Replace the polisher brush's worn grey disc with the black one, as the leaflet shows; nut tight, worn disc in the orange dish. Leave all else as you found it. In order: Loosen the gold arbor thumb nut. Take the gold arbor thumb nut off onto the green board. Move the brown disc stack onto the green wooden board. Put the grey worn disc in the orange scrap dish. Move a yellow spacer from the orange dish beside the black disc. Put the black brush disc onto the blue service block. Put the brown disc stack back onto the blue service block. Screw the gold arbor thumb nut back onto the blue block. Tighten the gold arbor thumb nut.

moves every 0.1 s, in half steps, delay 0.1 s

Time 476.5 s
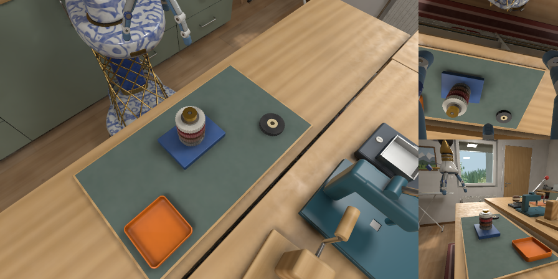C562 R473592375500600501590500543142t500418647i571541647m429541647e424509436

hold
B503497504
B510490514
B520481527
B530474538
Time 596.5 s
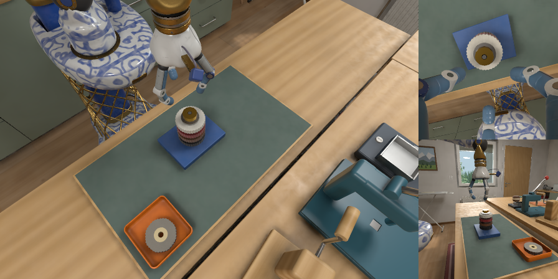C562 R487598335500600500400500506070t500457646i537521647m463522646e454520406

R461476537t500483500i516509500m484509500
R471484527t500483500i516509500m484509500
R484492515t500482500i516509500m484509500
Rt500481500i516509500m484509500
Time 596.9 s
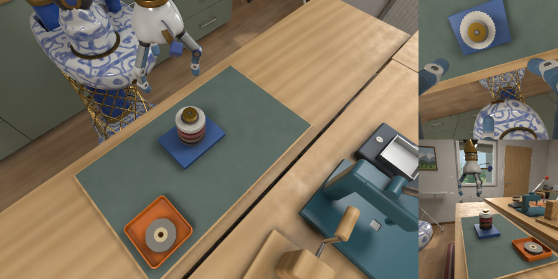C562 R479593342500600500400500506115t500434647i557533647m443533647e442513412

Rt500486500i511507500m489507500
hold
hold
Rt500501500
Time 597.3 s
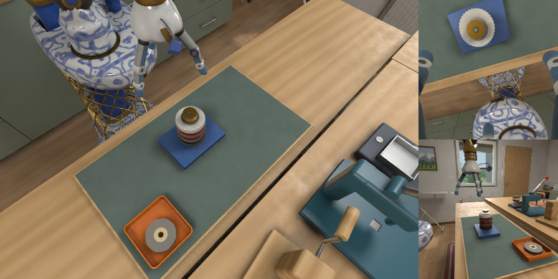C562 R479593342500600500400500506142t500417647i571541647m429541647e441513412

Rt500501500
hold
hold
hold
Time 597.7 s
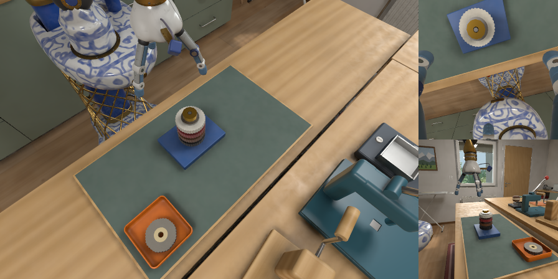C562 R479593342500600500400500506142t500418647i571541647m429541647e441513412

hold
hold
hold
hold
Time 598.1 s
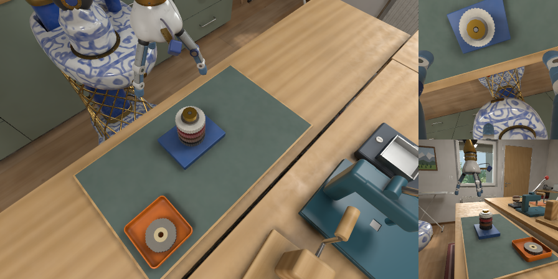C562 R479593342500600500400500506142t500418647i571541647m429541647e441513412

done
